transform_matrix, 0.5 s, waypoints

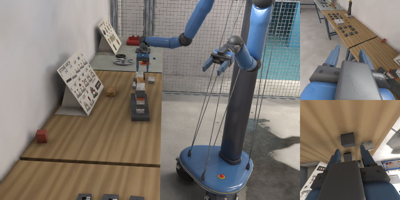R 422 -471 65, 25 43 -87, -86 51 0, 62. L 510 390 367, 86 35 -37, 38 -93 0, 62. Base. Camera 1339 1346 796, -43 -79 -43, -88 46 3
right matrix: -0.444 -0.859 0.254 0.422 -0.743 0.511 0.432 -0.471 -0.501 0.004 -0.865 0.065; gripper: 0.062
left matrix: 0.347 0.379 0.858 0.510 0.140 -0.925 0.352 0.390 0.927 -0.002 -0.374 0.367; gripper: 0.062
base: 0.000 0.000 0.000

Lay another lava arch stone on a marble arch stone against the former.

right matrix: -0.445 -0.859 0.253 0.423 -0.743 0.512 0.431 -0.471 -0.500 0.004 -0.866 0.025
left matrix: 0.347 0.379 0.858 0.511 0.140 -0.925 0.352 0.391 0.927 -0.002 -0.374 0.366
